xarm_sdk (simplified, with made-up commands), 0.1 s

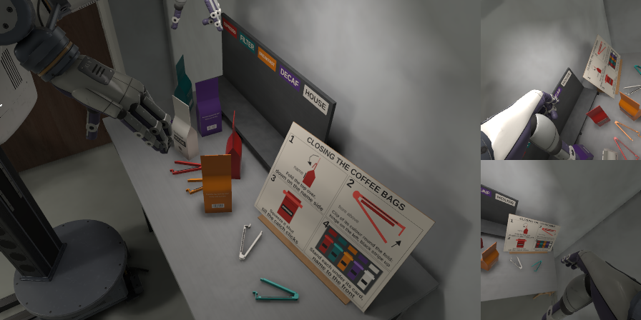R 558 -330 523, 0 0 -100, 100 0 0, 96, tips 15 -12 123, 21 106 124, 4 106 125, -13 107 122, -28 104 102. L 601 144 484, 0 0 -100, -100 0 0, 83, tips 15 12 123, 18 -105 124, 5 -66 114, -13 -74 119, -27 -85 108. Base. Camera 745 -743 891, -2 71 -71, 100 4 1
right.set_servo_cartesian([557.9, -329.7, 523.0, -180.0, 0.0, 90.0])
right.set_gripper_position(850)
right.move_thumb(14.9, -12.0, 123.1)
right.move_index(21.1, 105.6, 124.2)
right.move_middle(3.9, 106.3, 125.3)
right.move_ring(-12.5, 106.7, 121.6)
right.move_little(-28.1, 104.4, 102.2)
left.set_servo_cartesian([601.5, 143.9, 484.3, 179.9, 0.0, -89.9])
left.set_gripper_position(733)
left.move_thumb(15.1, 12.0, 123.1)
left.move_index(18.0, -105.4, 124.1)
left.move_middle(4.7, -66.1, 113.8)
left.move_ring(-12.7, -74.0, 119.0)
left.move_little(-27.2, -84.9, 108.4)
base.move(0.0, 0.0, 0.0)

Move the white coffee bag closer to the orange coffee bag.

right.set_servo_cartesian([558.1, -329.4, 523.0, -180.0, 0.0, 90.0])
left.set_servo_cartesian([601.5, 143.7, 484.5, 179.9, 0.0, -90.0])
left.set_gripper_position(631)
left.move_index(16.0, -105.7, 124.2)
left.move_middle(6.1, -44.0, 77.8)
left.move_ring(-10.0, -40.5, 69.9)
left.move_little(-21.0, -37.9, 66.2)
base.move(-0.1, -0.2, 0.0)
